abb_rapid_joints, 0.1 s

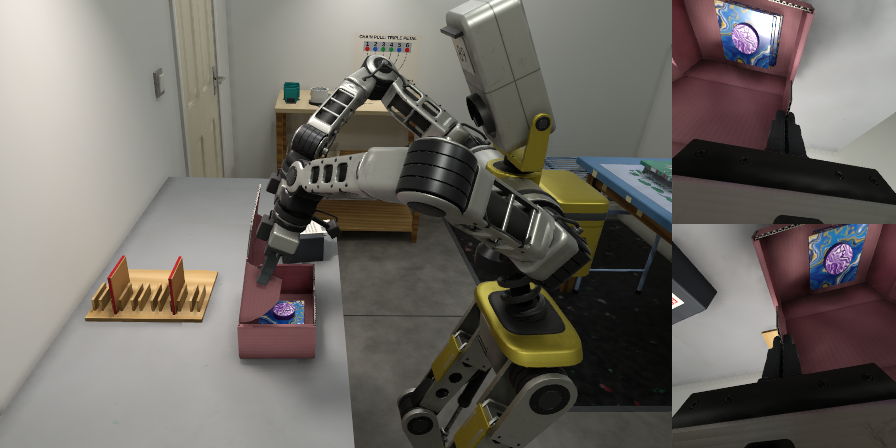R joints 128 25 -127 101 -80 59 69, 511 -110 187, 38 0 -92, 0 100 0, 2. L joints 128 23 -126 100 -79 58 68, 514 100 187, 38 0 -92, 2 100 1, 2. Torso joints 418. Base. Camera 438 903 698, -6 -89 -45, -100 5 4
T_ROB_R: MoveAbsJ [128.3,24.9,-126.6,100.9,-79.8,58.8,68.6], vmax, fine, tool0;
T_ROB_R: g_MoveTo 1.7;
T_ROB_L: MoveAbsJ [128.0,23.0,-126.5,99.5,-78.9,58.4,67.6], vmax, fine, tool0;
T_ROB_L: g_MoveTo 1.7;
Set_torso [417.9];
Set_base [0.0,0.0,0.0];

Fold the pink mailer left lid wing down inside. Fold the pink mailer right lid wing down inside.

T_ROB_R: MoveAbsJ [127.9,27.6,-126.3,114.8,-101.6,58.5,90.7], vmax, fine, tool0;
T_ROB_R: g_MoveTo 0.0;
T_ROB_L: MoveAbsJ [128.0,25.8,-126.6,113.5,-100.7,57.1,89.7], vmax, fine, tool0;
T_ROB_L: g_MoveTo 0.0;
Set_base [0.1,0.0,0.0];
